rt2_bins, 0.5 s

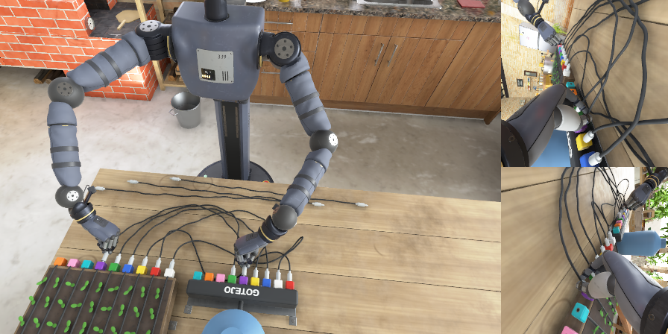R 665 -279 46, 53 -11 -84, -7 98 -17, 0, tips 18 40 125, 18 56 126, 6 45 63, -10 42 56, -22 42 51. L 644 183 46, 52 1 -85, -4 100 -1, 0, tips 17 -41 125, 16 -57 126, 6 -45 63, -10 -42 56, -22 -41 51. Base. Camera 971 242 990, -61 -8 -79, -14 99 1

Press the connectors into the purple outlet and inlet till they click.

0 129 128 128 128 128 128 254 128 128 128 128 128 128 128 128 128 128 128 128 128 128 128 128 128 128 128 128 128 255 128 128 128 128 128 128 128 128 128 128 128 128 128 128 128 128 128 128
